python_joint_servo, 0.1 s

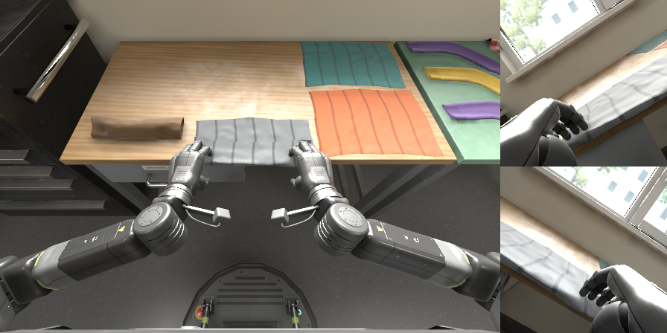R joints 27 45 -64 136 -27 -73 80, 418 -114 775, 51 14 -85, 86 0 52, 59, tips 15 11 125, 21 83 125, 4 87 125, -13 83 122, -28 84 109. L joints 25 44 -62 136 -27 -73 77, 419 112 776, 51 -14 -85, -86 0 -52, 56, tips 15 -13 124, 21 -82 125, 4 -85 125, -13 -83 122, -27 -84 110. Torso joints 205. Base. Head 0 52. Camera 130 0 1273, 51 0 -86, 0 -100 0
right.servo_j([0.474, 0.789, -1.116, 2.376, -0.469, -1.275, 1.389])
right.gripper.move(0.059)
right.move_thumb(0.015, 0.011, 0.125)
right.move_index(0.021, 0.083, 0.125)
right.move_middle(0.004, 0.087, 0.125)
right.move_ring(-0.013, 0.083, 0.122)
right.move_little(-0.028, 0.084, 0.109)
left.servo_j([0.443, 0.766, -1.077, 2.373, -0.467, -1.266, 1.352])
left.gripper.move(0.056)
left.move_thumb(0.015, -0.013, 0.124)
left.move_index(0.021, -0.082, 0.125)
left.move_middle(0.004, -0.085, 0.125)
left.move_ring(-0.013, -0.083, 0.122)
left.move_little(-0.027, -0.084, 0.110)
torso.move(0.205)
base.move(0.000, 0.000, 0.000)
head.move(0.000, 0.907)

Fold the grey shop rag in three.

right.servo_j([0.430, 0.788, -1.130, 2.340, -0.622, -1.220, 1.444])
right.gripper.move(0.053)
right.move_thumb(0.015, 0.014, 0.125)
right.move_index(0.021, 0.081, 0.125)
right.move_middle(0.004, 0.082, 0.125)
right.move_ring(-0.013, 0.082, 0.122)
right.move_little(-0.028, 0.082, 0.109)
left.servo_j([0.398, 0.767, -1.090, 2.339, -0.620, -1.207, 1.409])
left.gripper.move(0.052)
left.move_thumb(0.015, -0.014, 0.124)
left.move_index(0.021, -0.081, 0.125)
left.move_middle(0.004, -0.080, 0.125)
left.move_ring(-0.013, -0.080, 0.122)
left.move_little(-0.027, -0.083, 0.110)
head.move(-0.002, 0.906)
